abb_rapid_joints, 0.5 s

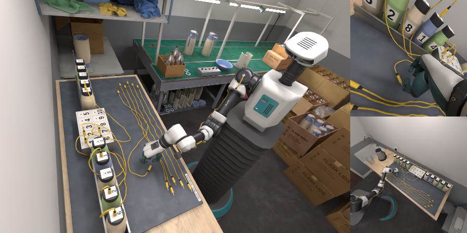R joints 35 -4 77 -22 -79 29, 610 -245 70, 1 1 -100, 87 -50 0, 9, tips 18 30 107, 18 64 108, 7 44 74, -10 40 66, -21 39 60. Torso joints 427. Base. Camera 984 55 870, -62 -39 -68, -68 71 21
MoveAbsJ [34.6,-4.5,77.4,-21.7,-79.0,29.3], vmax, fine, tool0;
g_MoveTo 9.2;
Set_thumb [17.5,29.8,106.6];
Set_index [17.8,64.4,108.0];
Set_middle [6.6,43.6,73.7];
Set_ring [-9.7,40.2,66.0];
Set_little [-21.0,38.9,59.8];
Set_torso [426.9];
Set_base [0.0,0.0,0.0];

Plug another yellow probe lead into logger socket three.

MoveAbsJ [34.7,0.5,80.6,-2.1,-77.3,-9.2], vmax, fine, tool0;
g_MoveTo 9.3;
Set_thumb [17.4,29.9,106.6];
Set_index [17.8,64.2,108.1];
Set_middle [6.6,43.7,73.9];
Set_ring [-9.8,40.3,65.7];
Set_little [-20.7,38.9,59.8];
